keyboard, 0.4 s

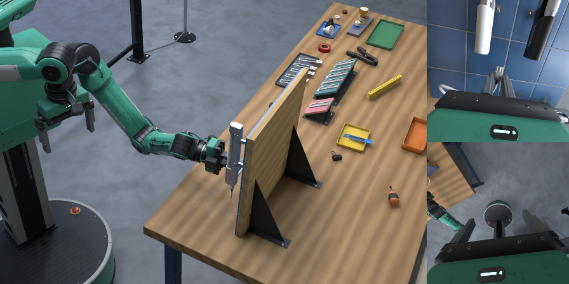R -306 842 973, 0 100 0, -72 0 -69, 110. L 149 1135 1207, 92 0 -38, 0 -100 0, 17. Base. Camera 1324, 3 65 76, 100 -5 0

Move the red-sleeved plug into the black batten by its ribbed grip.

L> d6 r50 w11 x17
